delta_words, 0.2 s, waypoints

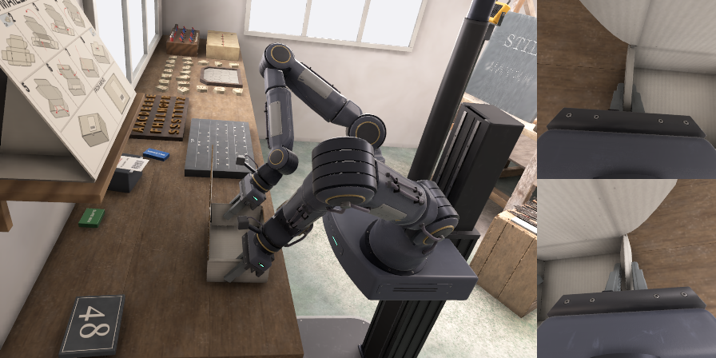R -34 688 922, -62 78 -14, -11 9 99, 18. L -9 710 702, -59 80 -6, -10 0 99, 9. Base. Camera 1584, 6 52 85, 99 -12 0

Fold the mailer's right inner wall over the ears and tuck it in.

R left 1 down 7 away 3 tipaway 5 close 9 L left 2 down 3 tipleft 2 close 1 B500500500
